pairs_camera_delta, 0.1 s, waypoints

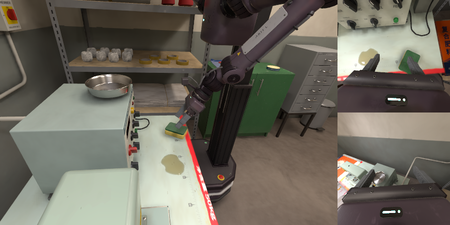R -146 -555 663, -71 62 -34, -63 -33 70, 110. L 41 30 698, -60 70 39, 4 -45 89, 79. Camera 503, 5 -86 -51

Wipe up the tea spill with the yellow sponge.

R: position x=+0 y=+0 z=+0 rotation rx=-0.1 ry=+0.0 rz=+0.0 | L: position x=+12 y=-7 z=+24 rotation rx=-0.3 ry=+4.7 rz=-0.7 grip=+6
